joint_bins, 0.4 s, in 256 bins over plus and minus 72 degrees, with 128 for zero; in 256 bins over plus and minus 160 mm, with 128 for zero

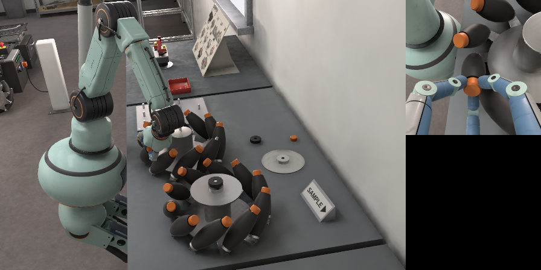R joints 52 17 117 15 83 -36, 166 -182 114, -30 61 -73, 80 -26 -54, 19, tips 0 -18 146, 14 7 145, -16 9 145. Torso joints 170. Base. Camera 290 -1462 895, 4 86 -51, 99 -8 -7

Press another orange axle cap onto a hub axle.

129 128 125 127 131 128 8 128 126 129 130 129 129 124 129 131 128 128 128 128
